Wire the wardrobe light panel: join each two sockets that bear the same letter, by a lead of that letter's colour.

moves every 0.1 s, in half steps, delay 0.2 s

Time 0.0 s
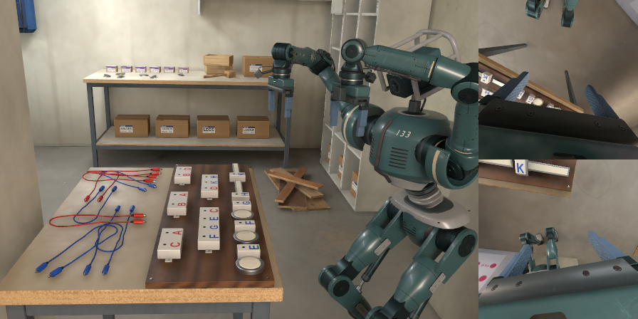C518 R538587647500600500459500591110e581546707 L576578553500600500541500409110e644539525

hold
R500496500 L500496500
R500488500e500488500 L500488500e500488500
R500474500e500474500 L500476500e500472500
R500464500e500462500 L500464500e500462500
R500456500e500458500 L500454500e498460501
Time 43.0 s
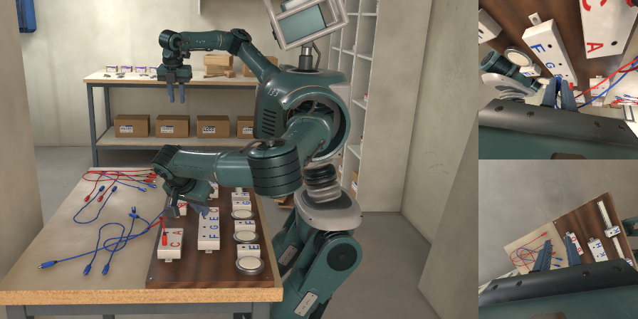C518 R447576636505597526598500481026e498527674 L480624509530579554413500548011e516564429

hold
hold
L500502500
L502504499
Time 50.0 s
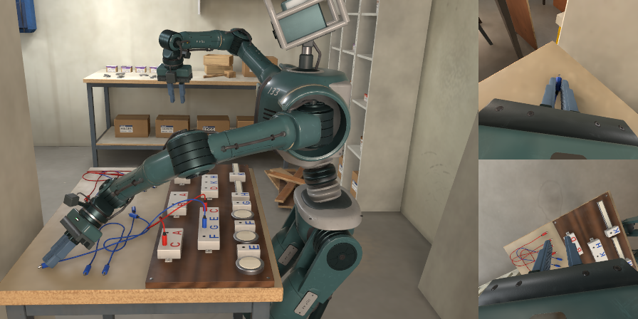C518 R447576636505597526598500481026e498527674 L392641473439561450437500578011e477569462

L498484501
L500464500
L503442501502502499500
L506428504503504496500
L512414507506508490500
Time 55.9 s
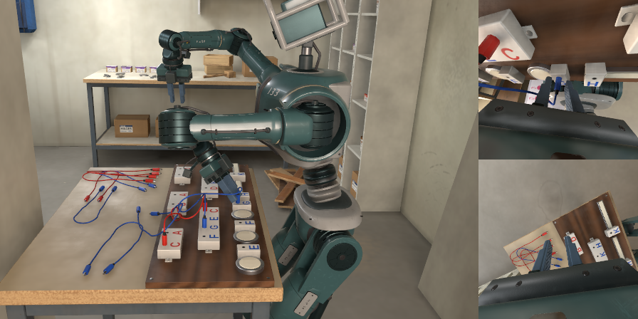C518 R447576636505597526598500481026e498526673 L500630549558578477536500593026e467563491

L454468502501498502500
L445452493502496504500
L443438479504486512500
L445430465506476521500
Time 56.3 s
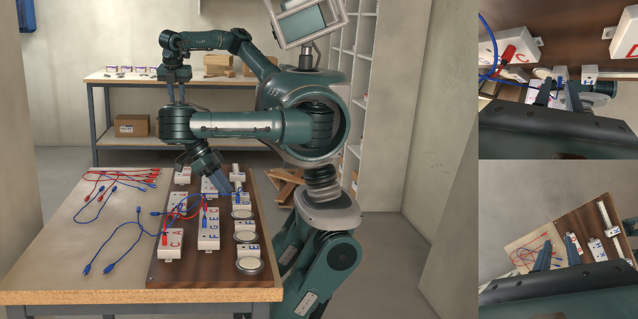C518 R447576636505597526598500481026e498526673 L491624550558579479535500594026e467559490

L448432454507470528500
L453440445505466533500
L454448443503464534500
L452454439502464535500
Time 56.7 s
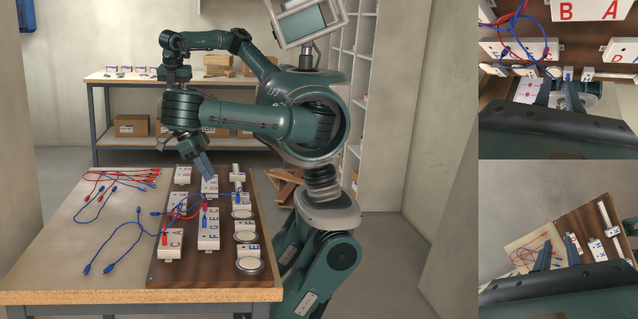C518 R447576636505597526598500481026e498526673 L479609540543590494513500599026e474546472

L452462434499464534500
L451468433496464533500
L448474432494464532500
L448480430490466534500
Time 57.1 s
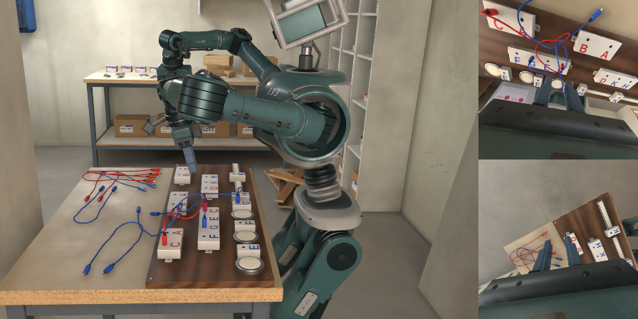C518 R447576636505597526598500481026e498526673 L468600526518598503484500599026e486538455

L448486427487466533500
L448488427486464531500
L448492427485464532500
L449496429482464531500
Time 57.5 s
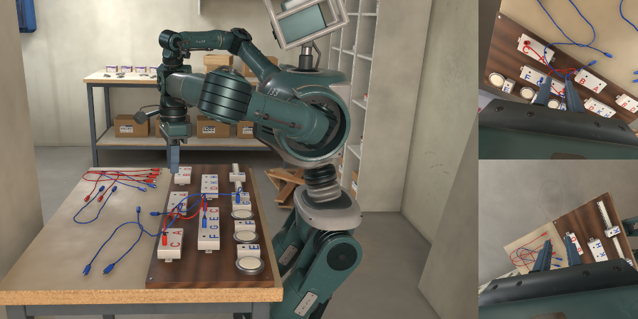C518 R447576636505597526598500481026e498526673 L457596510493600496458500591026e496536446

L448500432481464529500e513492494
L448504430478464529500e504492500
L449508429477464525500e495496507
L450512431476464523500
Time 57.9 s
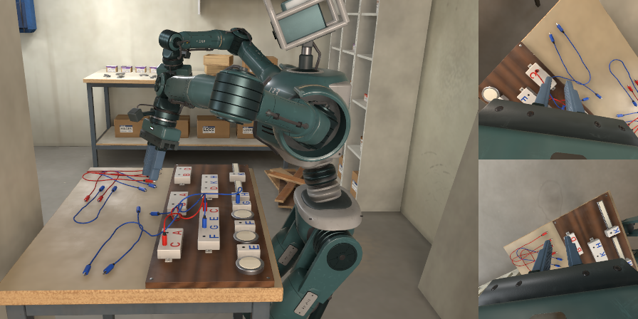C518 R447576636505597526598500481026e498526673 L445596494473594477434500576026e499535443

L452520434473464522500
L456530437470464521500
L462546445470464520500
L469562455470464515500
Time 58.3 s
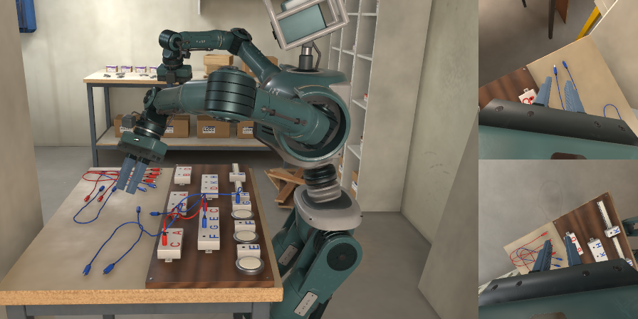C518 R447576636505597526598500481026e498526673 L434600479468581451416500554026e494536447

L477578467470468512500
L485590478474472511500e439550557
L492584488483482506500
L497568495493492504500
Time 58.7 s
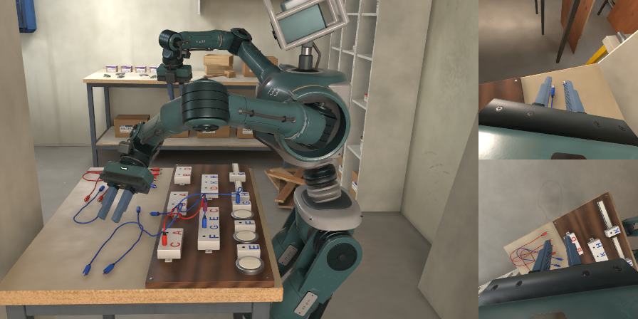C518 R447576636505597526598500481026e498526673 L429617471476564427405500532026e481545458

L499550498498496501500
L500534500
L501518502
hold
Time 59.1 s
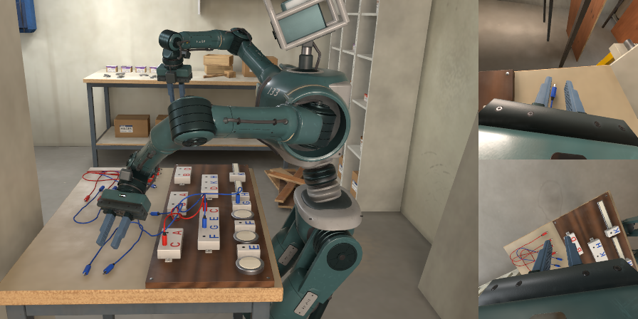C518 R447576635505597526598500481026e498526673 L428628470479561424404500527026e477553462

hold
L500500500
L500502500
L500514500e502514495
L500528500500502500500e500530496
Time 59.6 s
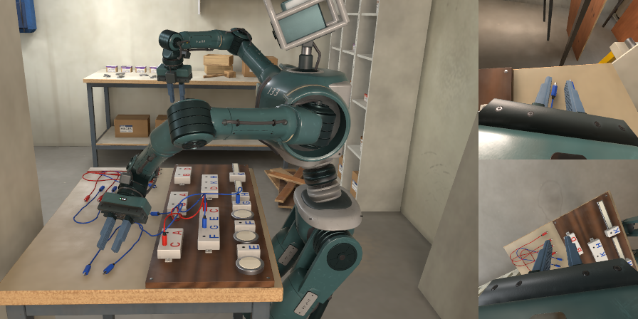C518 R447576636505597526598500481026e498526673 L428629470478561424404500528026e477553462

L499534498e500532496
L499534498e496526504
L500532500
L501528502
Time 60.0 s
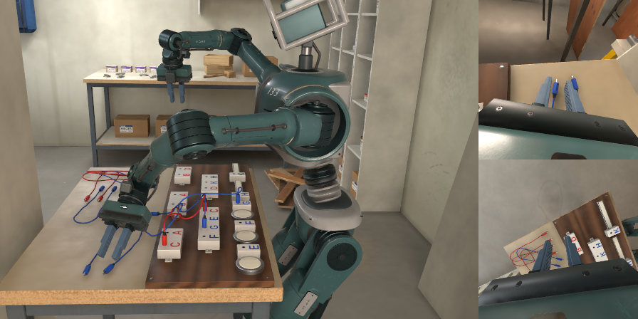C518 R447576635505597526598500481026e498526673 L428636470478561424404500528026e477559462

L500518500
L500512500500500500481
L500508500
hold
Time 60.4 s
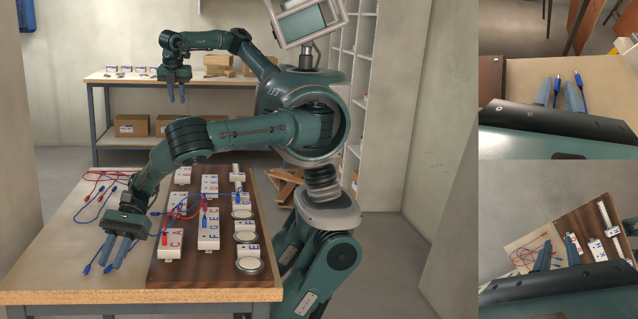C518 R447576636505597526598500481026e498526673 L428641470478561424404500528023e476562463

hold
hold
hold
L500496500
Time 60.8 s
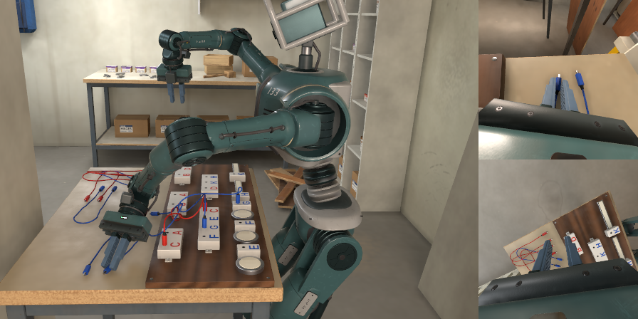C518 R447576636505597526598500481026e498526673 L428641470478561424404500528011e476562463

L500482500
L500466500502500499500
L503448501506498499500
L503432501512498496500
L504420500525496492500
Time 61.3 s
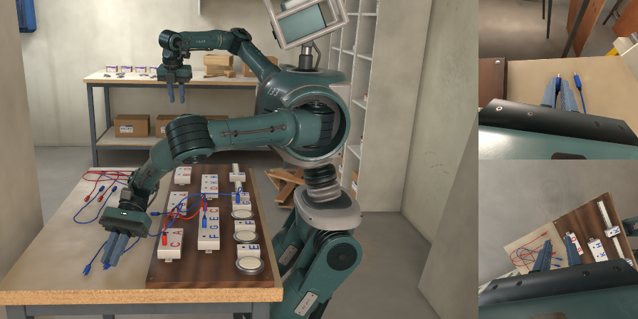C518 R447576636505597526598500481026e498526673 L428636470478562425404500528011e478558461

L509412500538492490500
L516412505546492489500e556452446
L525416510547492488500
L540426518548492489500
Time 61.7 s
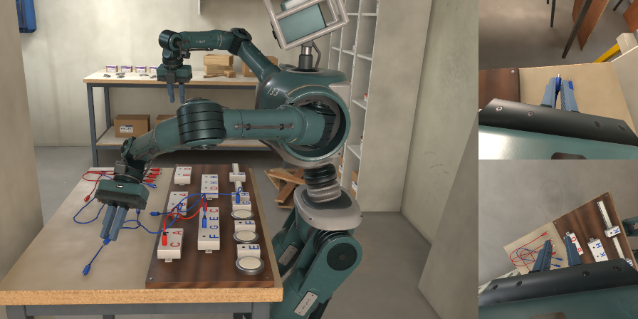C518 R447576636505597526598500481026e498526673 L430618470485579440403500524011e487547450

L555442526547492490500
L568460533547492490500
L577478538548492489500
L580490541549490491500
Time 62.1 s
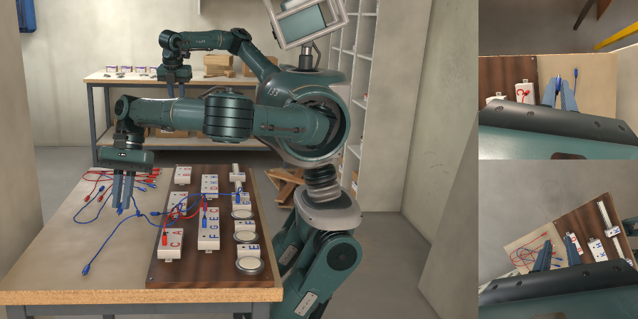C518 R447576636505597526598500481026e498526673 L440603475494596472402499519011e501545439

L583498542549490491500
L583506542550492493500
L583514542550492493500
L581524542548492494500
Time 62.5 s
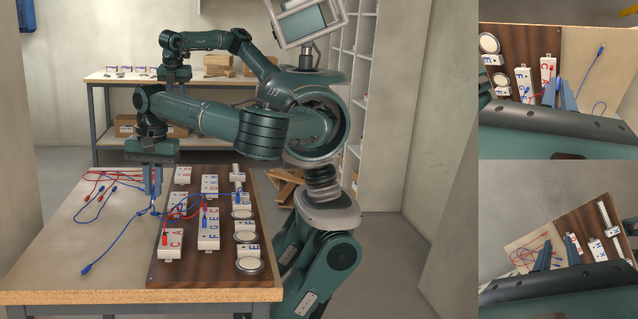C518 R447576636505597526598500481026e498526673 L458600484501600510401499512011e517551429

L577534542549492496500
L563556533547492497500
L546576524543492497500
L525576514528496497500
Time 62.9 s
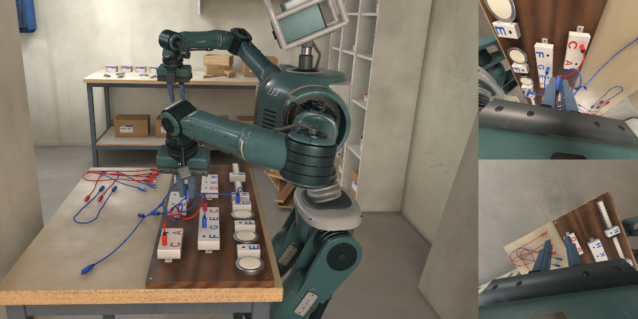C518 R447576636505597526598500481026e498526673 L475606493502589546400499506011e537560424

L512564505513498500500
L504550503
L502536499
L502518499
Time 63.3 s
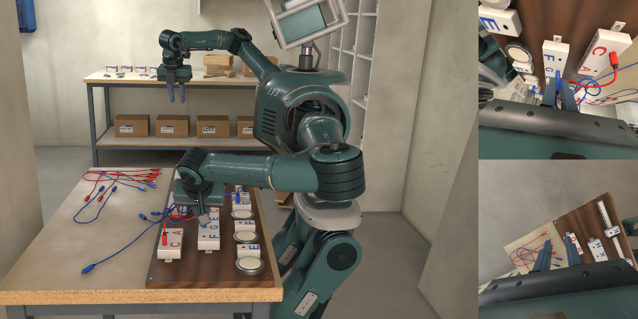C518 R447576636505597526598500481026e498526673 L480622496501579562400500502011e542563424

L500504500
hold
L500500500
hold
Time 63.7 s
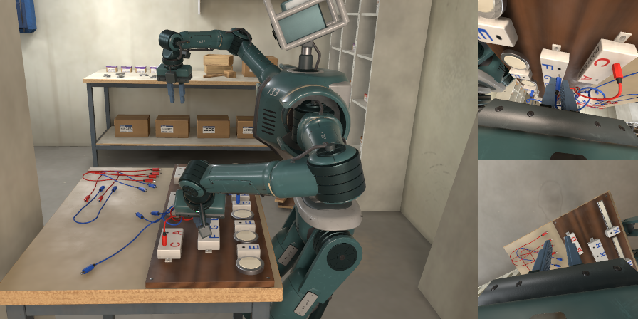C518 R447576636505597526598500481026e498526673 L481625496501579561400500502011e542563424

hold
hold
hold
hold
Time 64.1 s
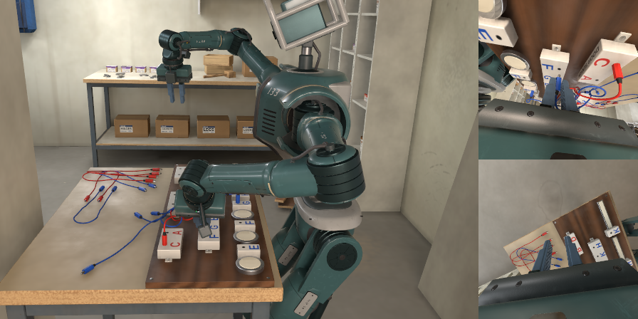C518 R447576636505597526598500481026e498526673 L481625496501579561400500502011e541563424

hold
hold
hold
hold
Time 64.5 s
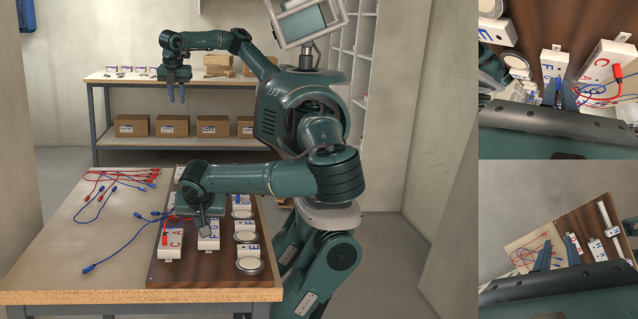C518 R447576636505597526598500481026e498526673 L481625496501579561400500502011e541563424

hold
hold
hold
hold
